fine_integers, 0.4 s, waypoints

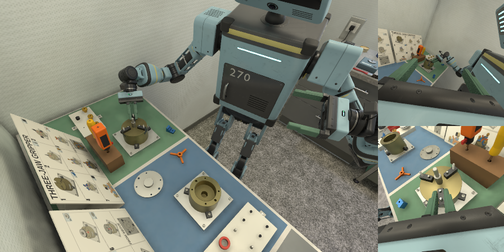R 414 -415 99, 55 54 -64, 71 -71 1, 14. L 340 187 418, 16 -98 -7, -96 -17 23, 110. Base. Camera 854 134 771, -60 -33 -73, -53 84 5
41384,-41549,9883,-23865,-9952,-11232,1435,33984,18654,41850,14710,-9791,11206,11000,0,0,0

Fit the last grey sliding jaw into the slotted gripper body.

41808,-41025,10030,-23815,-9952,-11262,35,33948,18719,41868,14706,-9789,11210,11000,-4,-3,-5
